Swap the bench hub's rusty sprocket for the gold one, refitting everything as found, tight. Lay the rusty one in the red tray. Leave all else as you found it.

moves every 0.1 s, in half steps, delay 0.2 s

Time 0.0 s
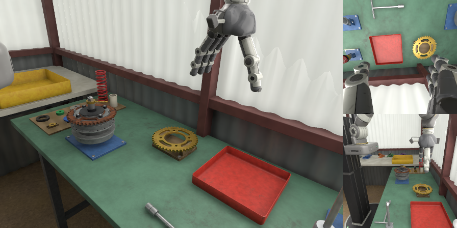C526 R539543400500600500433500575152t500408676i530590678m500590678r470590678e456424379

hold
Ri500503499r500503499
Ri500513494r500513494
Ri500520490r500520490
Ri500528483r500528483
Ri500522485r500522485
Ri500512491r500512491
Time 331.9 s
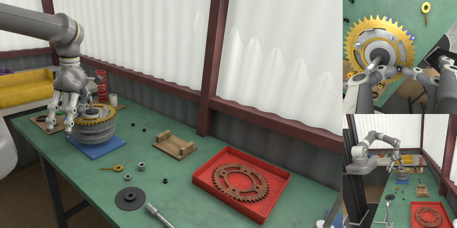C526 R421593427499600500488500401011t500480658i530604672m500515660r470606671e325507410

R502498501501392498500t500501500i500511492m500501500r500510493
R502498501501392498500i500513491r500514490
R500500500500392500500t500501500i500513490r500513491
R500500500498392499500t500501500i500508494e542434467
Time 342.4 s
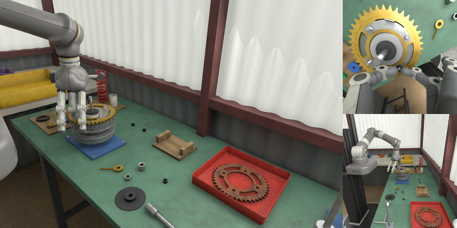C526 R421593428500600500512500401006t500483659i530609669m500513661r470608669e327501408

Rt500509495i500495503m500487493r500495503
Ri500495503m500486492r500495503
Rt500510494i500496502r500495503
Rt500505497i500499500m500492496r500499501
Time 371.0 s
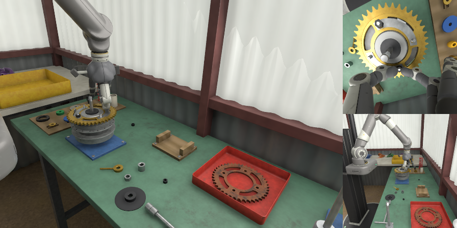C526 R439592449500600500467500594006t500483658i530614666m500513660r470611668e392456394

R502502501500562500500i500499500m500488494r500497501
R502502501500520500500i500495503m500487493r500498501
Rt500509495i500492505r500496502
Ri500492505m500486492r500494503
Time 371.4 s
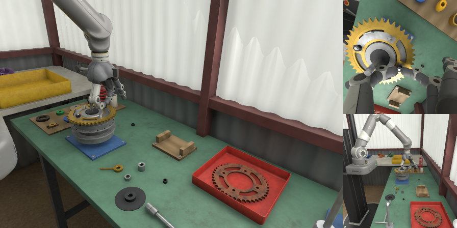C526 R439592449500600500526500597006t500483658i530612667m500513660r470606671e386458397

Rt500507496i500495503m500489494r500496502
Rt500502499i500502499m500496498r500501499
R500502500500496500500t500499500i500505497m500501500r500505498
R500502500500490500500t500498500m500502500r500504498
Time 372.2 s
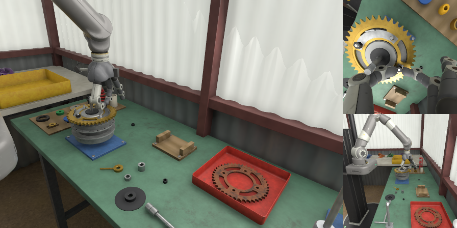C526 R439592449500600500512500599011t500481658i530608669m500515660r470605671e386458397

R498498499500392500500t500501500i500511491r500514490e528490484
R498498499500394500500i500510492r500514490
R498500499500392500500i500508493r500510492
R501500498500392500500
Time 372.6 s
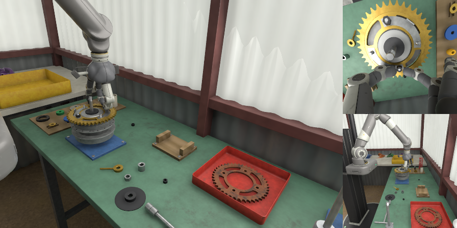C526 R439592449500600500445500583013t500480658i530616665m500517660r470614666e393456393

R501500498500392500500i500503497r500503497e522496488
R499500497499392502500
R499500497499400502500i500501499
R503500499500440500500
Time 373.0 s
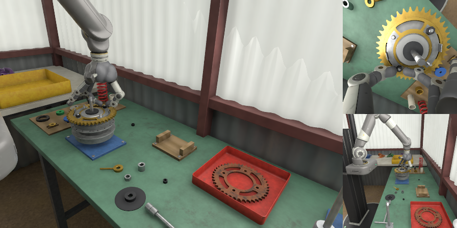C526 R438592449500600500400500504013t500481658i530624658m500517660r470624658e399454390

R500500500500480500500
hold
hold
Rt500504500m500496500
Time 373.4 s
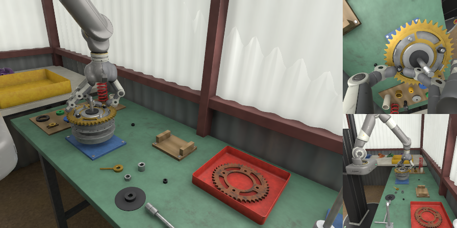C526 R439592449500600500406500466013t500481658i530624657m500517660r470624657e402454388

R500500500500504500500t500505500m500495500
R500500500500510500500t500505500m500495500
R500500500500520500500t500499500m500495500
R498502499500556500500t500501498m500497498
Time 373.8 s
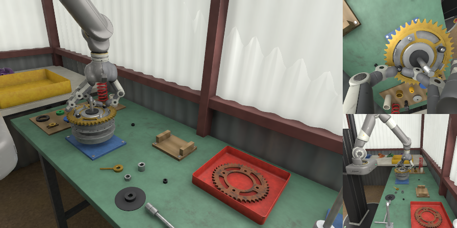C526 R439592449500600500405500469007t500483658i530624657m500514660r470624657e402454388

R500502500500592500500t500503498i500496504m500495497r500496503e475504514
R502502501500606500500i500495504r500494505
R502500501500608500500t500504498i500493506m500495497
R502500501500608500500t500505498i500493506m500494497r500495504
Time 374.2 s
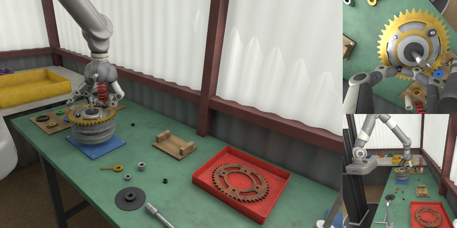C526 R439592449500600500402500519007t500483658i530623658m500513660r470622659e399455390

R502502501500608500500i500493505m500493497r500494505e467508517
R502502501500608500500t500505497i500494504m500492496r500493505
R502500501498606499500i500496503m500491495r500493505
R502502501500608500500t500506497i500494504m500490495r500492505
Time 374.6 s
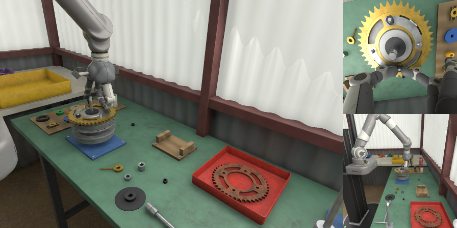C526 R439592449500600500449499586007t500483658i530614665m500513660r470616664e393456393

R502502501501600498500i500493504r500493504e466512520
R502500501501560498500t500507496i500495503m500489494r500494504
R502500501500520500500i500495503m500488494r500495503
Rt500508495i500495503m500488493r500495503
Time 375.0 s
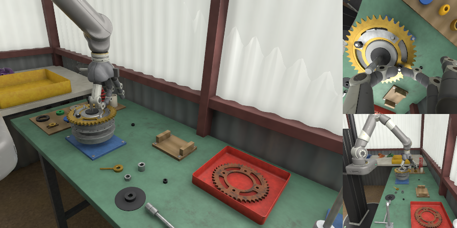C526 R439592449500600500522500598006t500483658i530607670m500513660r470607670e386458397

Ri500494503m500487493r500495503
Rt500507496i500497502m500490494r500497502
Rt500502499i500501499m500496498r500501499
R500502500500496500500t500499500i500504498m500501500r500503498
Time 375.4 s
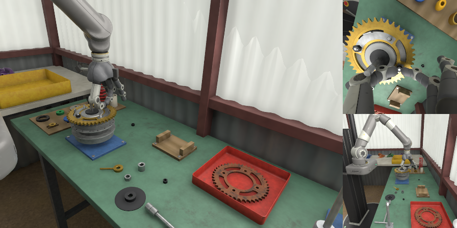C526 R439592449500600500526500597006t500483658i530601673m500513660r470601673e385458397

R500502500500490500500t500498500m500502500
R500500500500480500500t500497500m500504500
R500500500500444500500t500497500m500503500
R498500499500408500500t500499500i500506497m500502500r500507496
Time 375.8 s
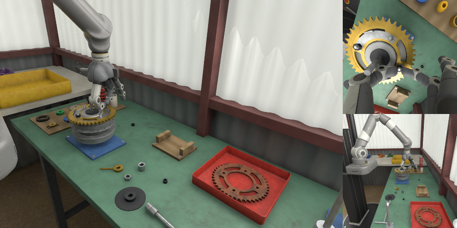C526 R439592449500600500520500598008t500482658i530605671m500514660r470603672e386458397

R498500499500394500500i500512492m500501500r500513492e528490484
R498500499500392500500i500513491r500514491
R498500499500392500500i500506495r500513490
R501498498500394500500i500506495r500509493
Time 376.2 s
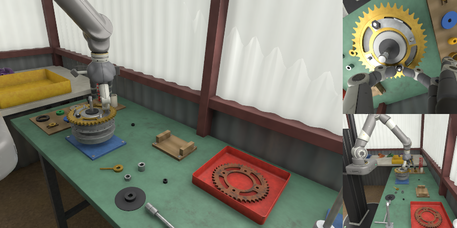C526 R439593449500600500453500589013t500480658i530613666m500516660r470612667e391456394

R501500498500394500500i500506495e525496486
R499500497500392500500i500506494r500503498
R499500497500392500500r500501499
R501500498500400500500i500502498
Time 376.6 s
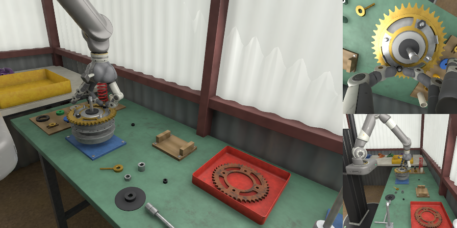C526 R439593449500600500403500525013t500480658i530621660m500517660r470624658e398455391

R500500500499440502500i500503497r500502498
R500500500499480502500i500503497e499500502
R500500500500498500500i500505496
hold
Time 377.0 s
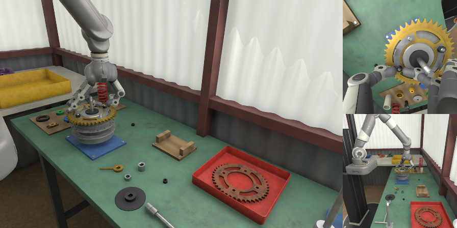C526 R439592449500600500406500467013t500480658i530620661m500517660r470623659e403454388

Rt500505500m500496500r500502498
Rm500495500
R500500500500502500500t500505500m500495500
R498500499500508500500t500499500m500495500
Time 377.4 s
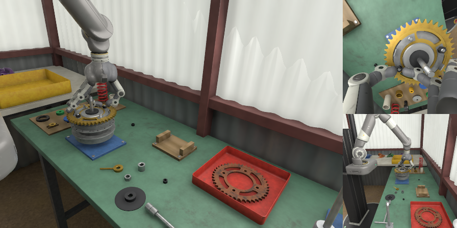C526 R439592449500600500406500467009t500482658i530623659m500515660r470622659e402454388

R498500499500522500500t500503498i500501499m500495497r500502498
R500502500500556500500t500503497i500499501r500499500
R500502500500590500500t500505497i500497502m500495497r500499501
R500502500500606500500i500497503m500494497r500499501
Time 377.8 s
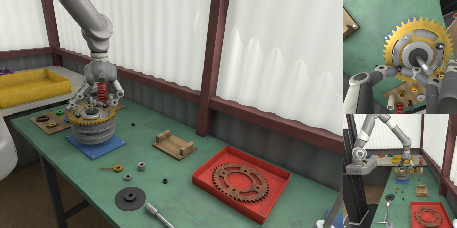C526 R439592449500600500402500481006t500483659i530623659m500512660r470621660e401454388

R500502500500608500500t500505498i500497503m500493497r500499500e471506518
R500502500500608500500t500506497i500494505m500492496r500498502
R500502500500608500500i500496503r500497502
R502502501500608500500t500507497i500497502m500491496r500494505
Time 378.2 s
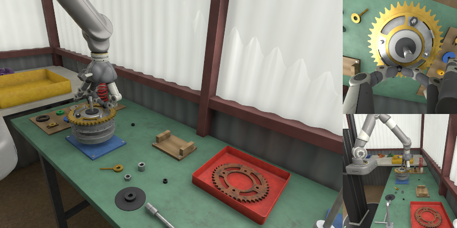C526 R439592449500600500418500557006t500483658i530620662m500513660r470617663e396455391

R502502501500608500500m500490495r500494504e466512520
R502502501500608500500t500507496i500501499m500489494
R502502501500600500500t500508496i500501499m500488494r500499501
R502502501500562500500
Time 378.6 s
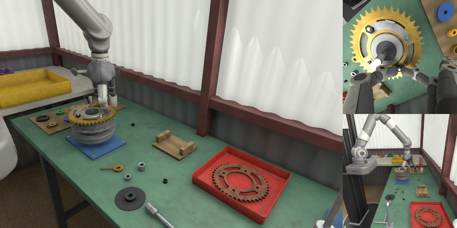C526 R439592449500600500488500599006t500483658i530611668m500513660r470611668e390457395

Rt500509495i500502499m500487493r500504497
Ri500502498m500486492r500501499
hold
Rt500507496i500499500m500489494r500501499
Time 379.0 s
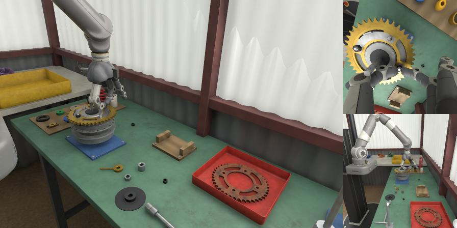C526 R439592449500600500526500597006t500483658i530608670m500513660r470610669e386458397

Rt500503499i500499501m500496498
Rt500499500i500496503m500501500
R500502500500490500500t500498500i500498502m500502500
R500502500500476500500t500496500i500501500m500504500r500505497
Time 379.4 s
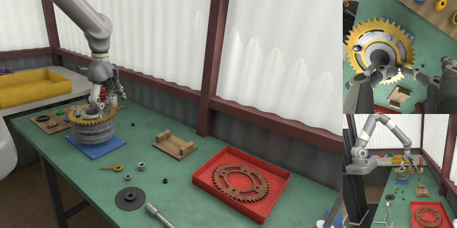C526 R439592449500600500526500597006t500483658i530609669m500513660r470605672e386458397

R500500500500444500500
R500500500500410500500t500498500i500502499r500506496e523490486
R498498499500394500500i500507495r500509494
R498500499500392500500t500501500i500510492r500511491
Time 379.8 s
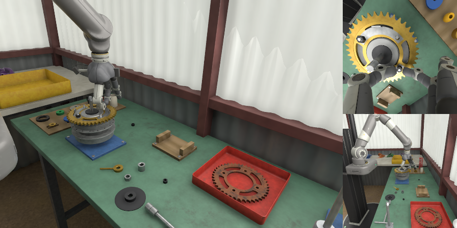C526 R439593449500600500494500600013t500480658i530608671m500516660r470608670e388458396

R500500500500392500500i500511491r500508494
R500500500500392500500t500501500i500509493r500509492e526494485
R501500498500392500500i500507494r500507494
R499500497500392500500i500505496
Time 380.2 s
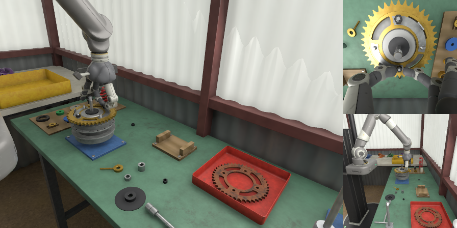C526 R439593449500600500422500562013t500480658i530618663m500517660r470618663e395455392

R501498498502392501500e522496488
R501500498499400502500r500505496
R498500499500440500500
R500500500500480500500r500504496
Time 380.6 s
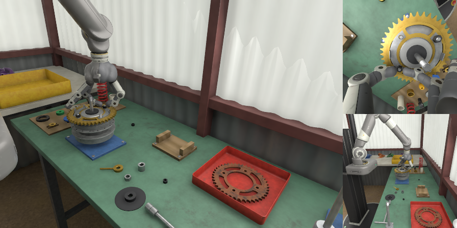C526 R439592449500600500401500484013t500481658i530625657m500517660r470620661e400454389

hold
Rr500501499
R500500500500502500500t500504500m500496500
Rt500505500m500495500
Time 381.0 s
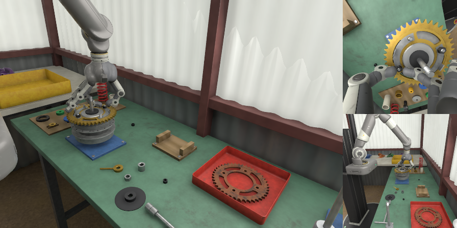C526 R439592449500600500406500466013t500481658i530624657m500517660r470624657e402454388

R500500500500504500500t500505500m500495500
R500502500500508500500t500500499m500495500
R498502499500520500500t500501498m500497498
R498502499500556500500t500503498i500498502m500495497r500496504
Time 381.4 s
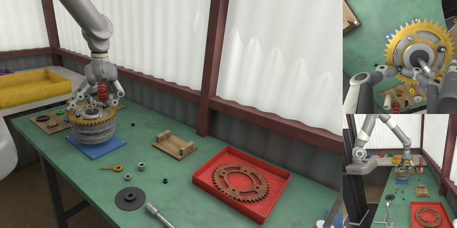C526 R439592449500600500405500469007t500483659i530624657m500514661r470625657e402454388

R500502500500592500500t500504498i500496503m500495497r500494505
R500502500500606500500t500505498i500495504r500494505e474504515
R500502500500608500500i500496504m500494497r500495504
R500502500500608500500t500505497i500493506m500493496r500494505
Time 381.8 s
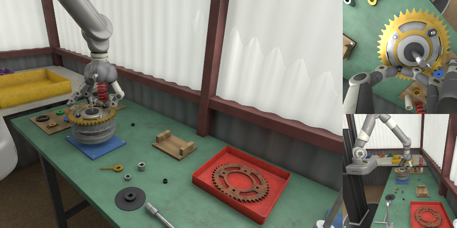C526 R439592449500600500402500519006t500483658i530621660m500513660r470620661e400454389

R502502501500608500500t500506497m500492496r500493505e469508518
R502502501500608500500i500496503m500491496
R502502501500608500500
R502502501500608500500t500507496i500499500m500490494r500495503
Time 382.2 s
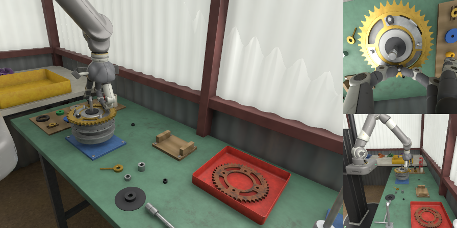C526 R439592449500600500449500586006t500483658i530615666m500513660r470613666e393456393

R502502501501600498500m500489494r500493504e464512520
R500502500501562498500t500508496i500501499m500488494r500493504
R500502500500520500500i500502498m500487493r500493504
Rt500509495i500502498r500494503
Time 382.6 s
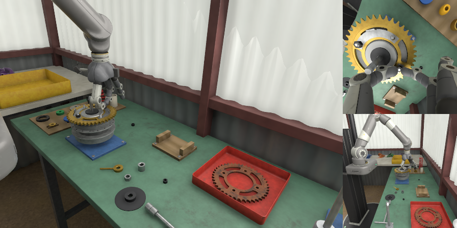C526 R439593449501600500522500598006t500483658i530608670m500513660r470607670e387458397

Rm500486492r500494503
Rt500507496i500503498m500489494r500497502
Rt500502499i500503498m500496498r500501500
R500502500500496500500t500499500i500502499m500501500r500504498
